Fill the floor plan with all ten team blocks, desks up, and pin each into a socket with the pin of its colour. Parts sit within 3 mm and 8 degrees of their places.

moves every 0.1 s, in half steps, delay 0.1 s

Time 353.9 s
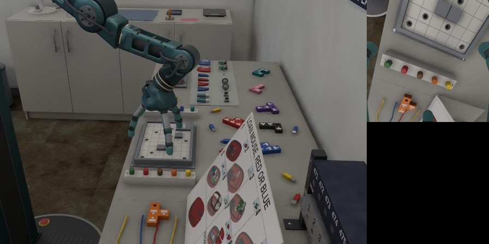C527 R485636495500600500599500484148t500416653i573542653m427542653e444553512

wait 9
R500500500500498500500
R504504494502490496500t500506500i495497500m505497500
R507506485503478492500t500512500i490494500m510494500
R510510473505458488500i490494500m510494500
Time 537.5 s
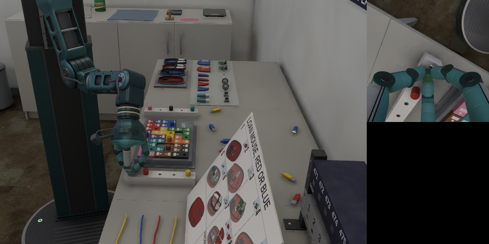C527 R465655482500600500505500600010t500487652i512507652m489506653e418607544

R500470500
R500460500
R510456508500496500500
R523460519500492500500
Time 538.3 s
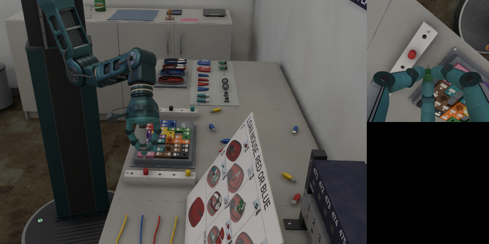C527 R475643491499600500490500600010t500487652i512507652m489506653e422606545

R577502590503466499500m514494492
R573500593503466499500m514494492
R568498598501466498500m514494492
R561500598501466498500m514494493
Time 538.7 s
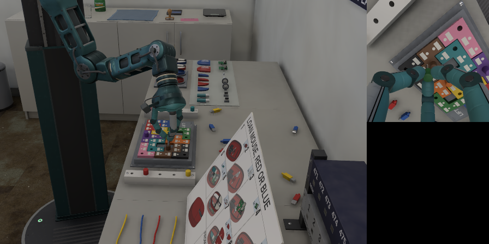C527 R492643511499600500465500594010t500487652i512507652m489506653e428605551

R550504587501472498500t500510495i488494493m515493491
R538510573501478498500t500511495i487493493m517492490
R523516548501484498500t500510495i489494494m516493491
R512520525t500509496i490495495m514494492
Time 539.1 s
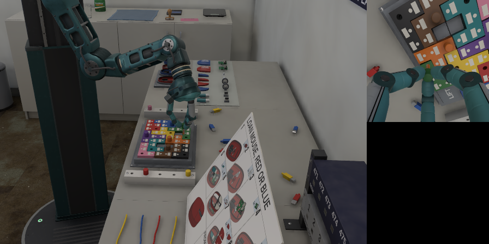C527 R502644529500600499447501585010t500487652i512507652m489506653e431605557

R503520510502498501500i490495495m514494492
R499514502i490495495m514494492
Ri490495495m514495492
R500502500501500498500i490495495m514495492
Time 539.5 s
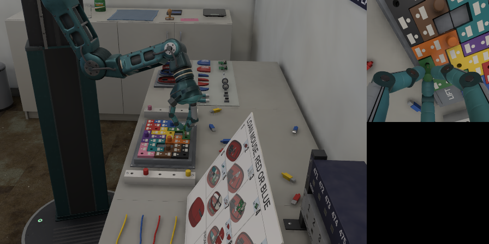C527 R503648532500600500445500584010t500487653i512507652m489506653e430605558

Ri490495495m514495492
Ri490495495m514495493
Ri490495495m515495493
Ri490495495m515495492
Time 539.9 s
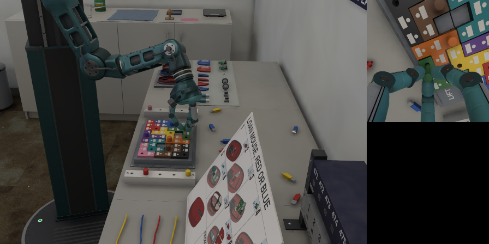C527 R503648532501600500445500584010t500487653i512507652m489506653e430605558

R503502499498500499500i490495495m515495492
R502506501i490495495m515495492
R500510500i490495495m515495492
R498512499i490495495m515495492
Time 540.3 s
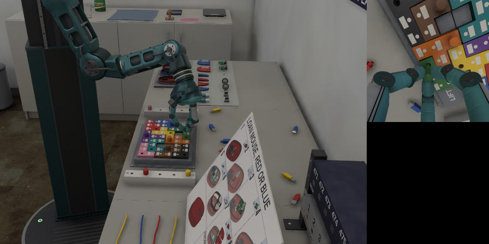C527 R503649532501600500445501584010t500487653i512507652m489506653e430605558

R500512500i490495495m515495492
R500510500i490495495m515495492
R500510500i490495495m515495492
R500512500i490495495m515495492
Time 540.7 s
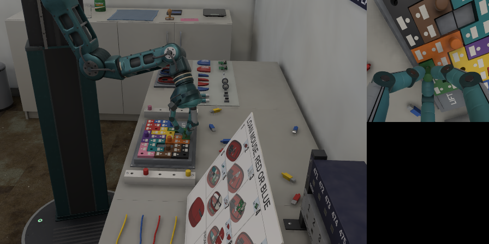C527 R503651531501600499445501584010t500487653i512507652m489506653e429606558

R500512500i490495495m515495492
R500510500i490495495m515495492
R500510500i490495495m515495492
Ri490495495m515495492
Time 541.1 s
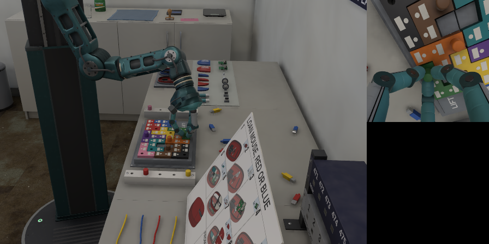C527 R503654531501600500445501584010t500487653i512507652m489506653e429606558

Ri490495495m515495492
Rt501509496i490495495m515495492
Rt501509496i490495495m515495492
Rt500507497i492496496m512497494
Rt500502499i497499499m504499498
R500498500t500499500i501500500m499500500
Rt500499500i501501500m499501500
R500496500t500498500i502501500m499501500
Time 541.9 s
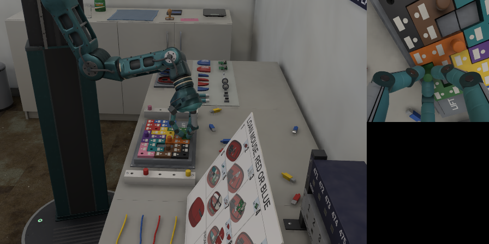C527 R503654531501600500445501584012t500486653i513507653m488507653e429606558

R500490500t500498500i502501500m498501500
R499484502t500494499i505503499m494503499
R501478509499498502500t500492500i507504500m492505500
R505472521499496502500m493504500
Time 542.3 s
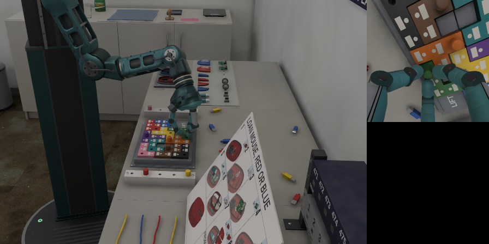C527 R503652532501600500445501584017t500483653i515509653m486508653e429606558

R510474544501490503500m496502500
R514482570501482503500t500499500
R514492594501478503500
R517498610499474502500
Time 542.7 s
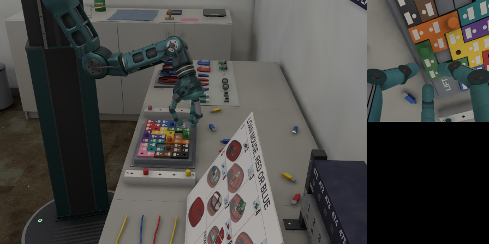C527 R505647541499600500439500579031t500476653i521512653m480512653e431605561

R515500615500472500500
R513500615502474501500
R510502605503476499500
R508504594503478499500
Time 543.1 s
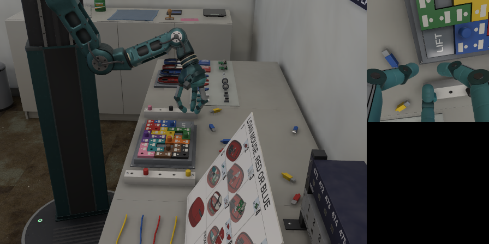C527 R508647566498600499424499565031t500476653i521512653m480512653e432604569

R504510569503482499500
R501514545501488498500
R499514521
R501512504
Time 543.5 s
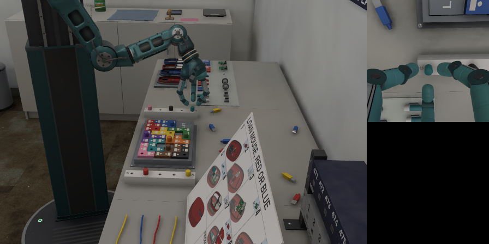C527 R509649582500600499416500555031t500476653i521512653m480512653e432604574

hold
hold
R500500500
hold
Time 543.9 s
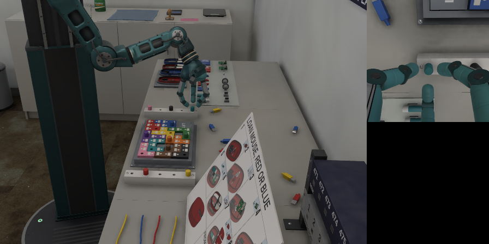C527 R510651582500600500416500554031t500476653i521512653m480512653e432604574

R498502499t500504500i497498500m503498500
R498510499t500506500i495497500m505497500
R496518501
R497520501t500506500i495497500m505497500
R500520500t500506500i495497500m505497500
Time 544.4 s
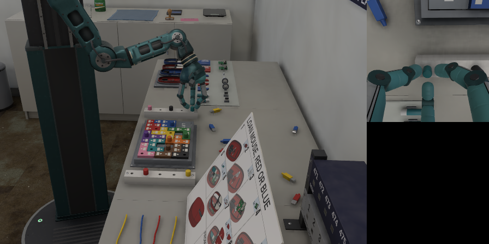C527 R509653582500600500416500554021t500482653i517510653m484509653e432604574

R500512500t500506500i495497500m505497500
Rt500506500i495497500m505497500
Rt500501499i495497499m501499499
Rt500504498i496498498m505497497
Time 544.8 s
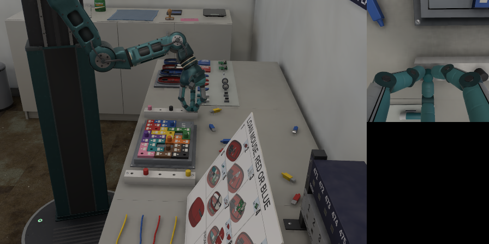C527 R509655582500600500416500554012t500487654i512507653m487507654e431605574

Rt500509495i491495494m511494493
Rt500511495i489494493m513492493
hold
R500492500m512493494
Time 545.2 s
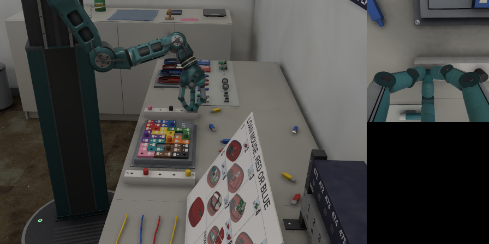C527 R509655582500600500416500554010t500487653i511507652m488507653e431605574

R500482500
R500470500
R501460498
R499456485500504500500
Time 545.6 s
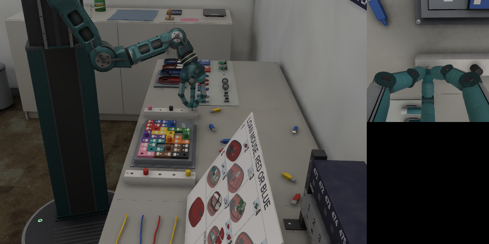C527 R509651582500600500416500554010t500487653i511507652m488507653e432604574

R496458469500508500500
R491470442500514500500
R487484417500522500500
R479494397499526502500
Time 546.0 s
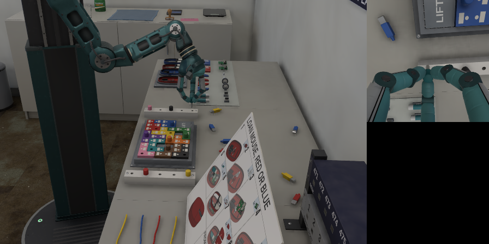C527 R508643573500600500421500561010t500487653i511507652m488507653e432604572

R470500386499530502500
R462502385500532500500
R457500387500532500500
R447500391498532499500
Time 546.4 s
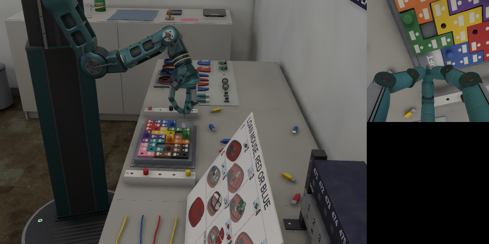C527 R501643548500600500437500578010t500487653i511507652m488507653e428606565

R441500395497532501500i489493493m512492493
R433500400499534502500m512492493
R431500406500534500500t500511494i487493492m514491492
R435502420498530499500t500512494i486492492m515491491
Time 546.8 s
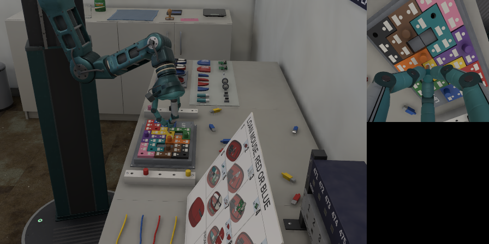C527 R487643526500600501458499591010t500487653i511507652m488507653e422608558

R441508439497524501500t500513493i485491491m516490490
R461516461497516501500
R477522479499508502500t500509496i490494495m511493494
R493520491m511493494
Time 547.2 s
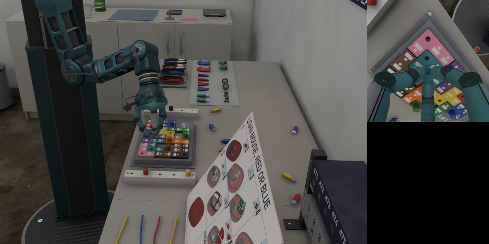C527 R477645514500600500473500596009t500488652i511506652m488507653e416610556

R499514497m511493494
R500506500498500499500i489494494m511493494
Rm511493494
hold
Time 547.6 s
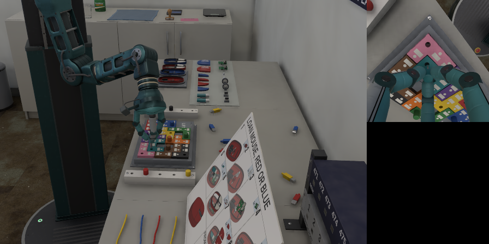C527 R476648513500600500474500596010t500487653i512507652m488507653e414610556

hold
hold
R501502498
R501506498
R501508498502500501500
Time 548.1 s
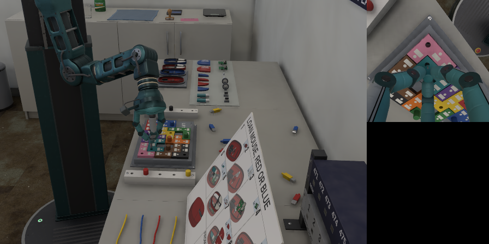C527 R476648513500600500474500596010t500487653i512507652m488507653e414610556

R500510500
R500512500
R500512500
R500510500
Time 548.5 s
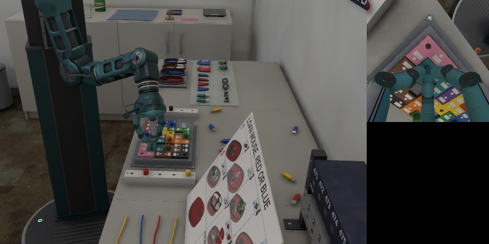C527 R476650513499600500474499596010t500487653i512507652m488507653e414610556

R500510500
R500512500
R500512500
R500510500
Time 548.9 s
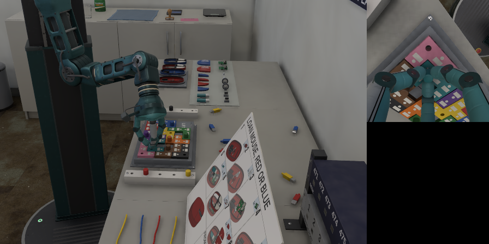C527 R476653513499600500474499596010t500487653i512507652m488507653e414610557

R500510500
hold
R500502500
hold
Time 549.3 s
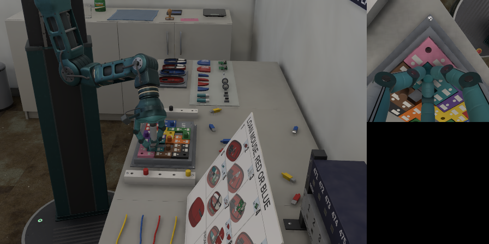C527 R476655513499600500474499596010t500487653i512507652m488507653e413610557

Rm511492494
Rt500507497i492495496m508494496
Rt500502499i497498499m503498499
R500498500t500499500i501500500m499500500
Rt500499500i501501500
R500496500t500498500i502501500m498501500
R500490500t500498499i502501499m498501499
R501482498t500494499i505503499m495503499
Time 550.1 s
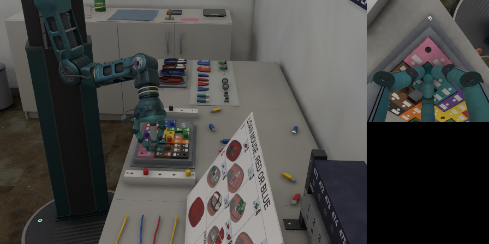C527 R476654513499600500474499596014t500485653i513508653m486508653e413610557

R500474487500502500500t500491500i507504500m493504500
R500470470500506500500m494503500
R499476442499512502500t500496500
R498484415499518502500
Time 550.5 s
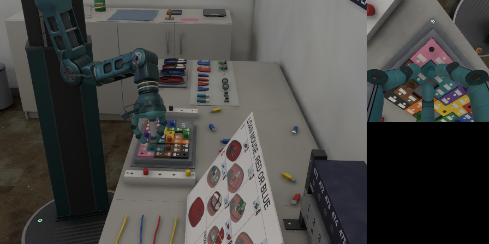C527 R476649510500600500476500597028t500477653i519511652m481511653e415610555

R494494396500520500500
R493502394499520497500
R491510416498516499500
R492514444498510499500
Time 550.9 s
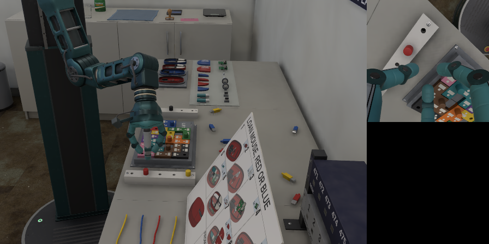C527 R475647489500600501490499599031t500476652i520512653m479512652e423606545

R495514473
R499512491
hold
hold
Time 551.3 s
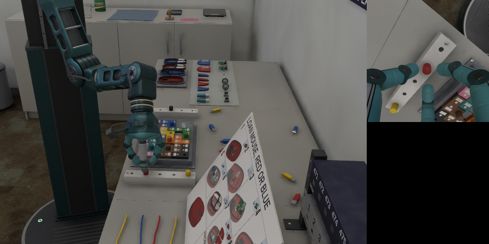C527 R474650481500600500494500600031t500476652i521512653m479512652e424605541

hold
R502510501t500505500i495497500m504497500
R502520501
R499522502t500505500i495497500
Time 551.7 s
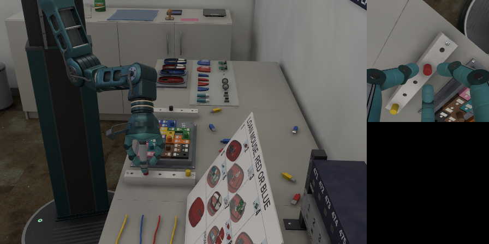C527 R474651481500600500494500600030t500477652i520512653m480512653e424605541

R500520500t500505500i495497500m505497500
R500512500t500505500i495497500
R500504500t500505500i495497500m505497500
Rt500505500i495497499m505497500
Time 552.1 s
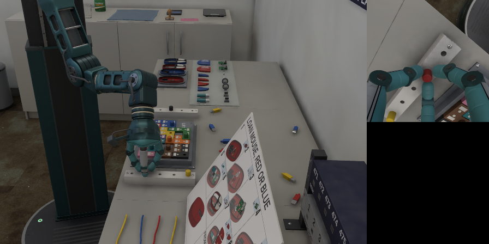C527 R474655481500600500494500600016t500484652i514508653m485509653e423605542

Rt500499500i494497500m501500500
Rt500504498i494496497m506497497
Rt500508495i488493493m511493493
Rt500510495
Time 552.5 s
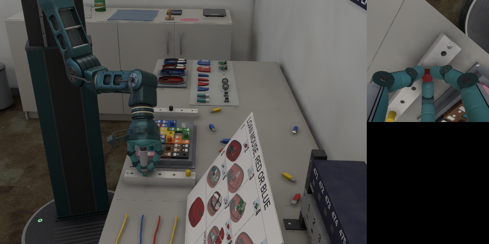C527 R474655481500600500494500600012t500485653i511506654m487508653e423605542

Rt500509496i490494494
hold
hold
R500492500t500508496
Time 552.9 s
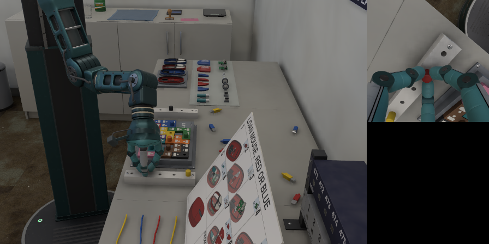C527 R474655481500600500494500600010t500486652i510506653m487507652e423605542

R500484500
R501470498
R502458501
R502456513500498500500
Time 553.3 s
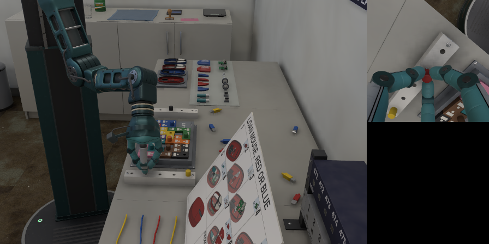C527 R474652481500600500494500600010t500486652i510506653m487507652e424605541

R505460529501494503500
R509472558501486503500
R513484583499480502500
R513494604499476502500i490494493m511492493
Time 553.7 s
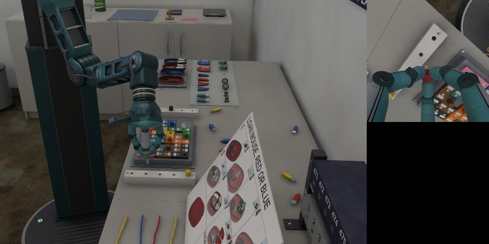C527 R476643488499600500489500599010t500486652i510506653m487507652e424605544

R510498616501472503500t500510495i488493492m512491492
R509502622501468503500i487492491m513490491
R507502619502466501500t500511494i486492491m514490491
R503500620503464499500m514490491
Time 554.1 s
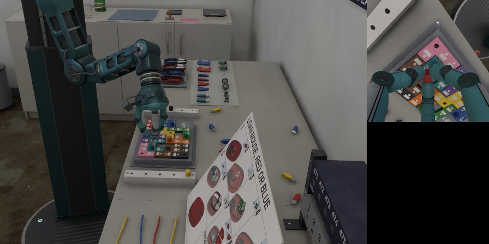C527 R478643513498600499468501595010t500486652i510506652m488507652e418609555

R500500616503464499500m514490492
R498504603503466499500m514490492
R496510583503472497500m514490492
R497518556503482497500i487492492m514490492
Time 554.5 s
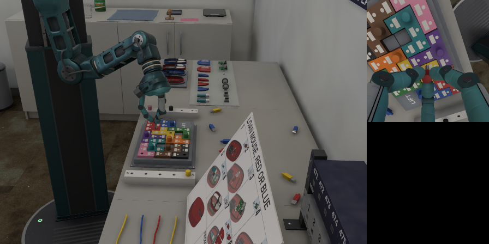C527 R478643537499600498445501583009t500487652i510506652m488507652e409611562

R498522531503490499500i487492492m514490491
R500518513i487492492m514489491
R501514503i487492492m514489491
Ri487492492m513489491
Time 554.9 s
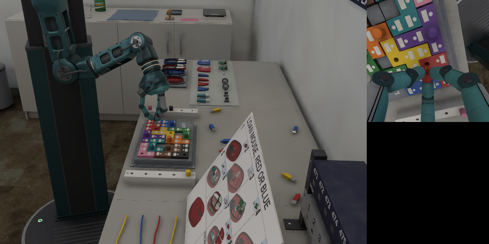C527 R477647546500600499437500578009t500487652i510506652m488507652e405612564

Ri487492492m513489491
Ri487492492m513489491
Ri487491492m513489492
R498500499i487491492m513489492
R498502499i487491492m513489491
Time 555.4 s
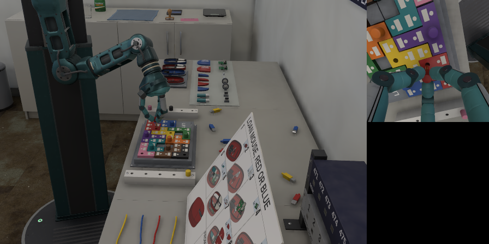C527 R478648546500600500437500578009t500487652i510506652m488507652e404612564

R498506499501500498500i487491492m513489491
R500508500i487491492m513489491
R500510500i487491492m513489491
R500512500i487491492m513489491
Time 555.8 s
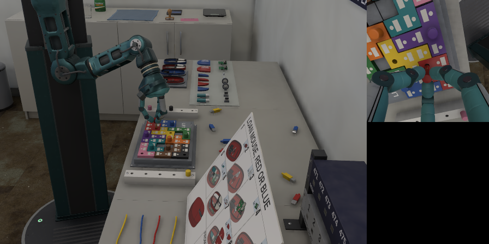C527 R477649546501600500437500578009t500487652i510506652m488507652e403612564

R500512500i487491492m513489491
R500510500i487491492m513488491
R500510500i487491492m513488491
R500512500i487491492m513488491
